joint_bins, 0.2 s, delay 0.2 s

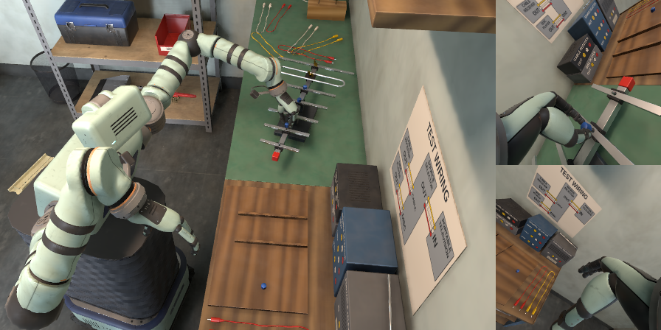R joints 140 80 -54 90 158 -151 107, 483 -264 454, 0 0 -100, 100 0 0, 81, tips 13 -10 103, 18 89 104, 3 90 105. L joints 98 112 -80 103 125 -56 9, 548 441 131, 0 -1 -100, -95 30 0, 4, tips 13 -27 104, 13 -50 106, 6 -38 53. Torso joints 95. Base. Camera 747 -603 1134, -20 62 -76, 95 31 -1

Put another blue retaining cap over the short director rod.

128 128 128 128 128 128 128 255 128 128 128 128 128 128 128 128 128 128 128 128 128 128 128 129 0 128 128 128 128 128 128 128 128 128 128 128 128 128
